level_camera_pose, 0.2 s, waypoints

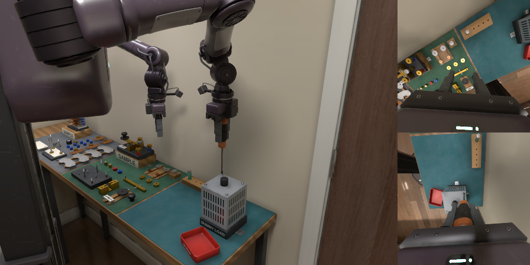R 71 351 878, 0 100 0, 65 0 76, 29. L -161 399 1068, 0 100 0, 24 0 -97, 44. Base. Camera 647, 0 36 93, 100 1 0
R518588470500600500565500576029 L460600517500600500524500403044 B500500500

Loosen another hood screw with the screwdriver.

R518588469500600500524500597000
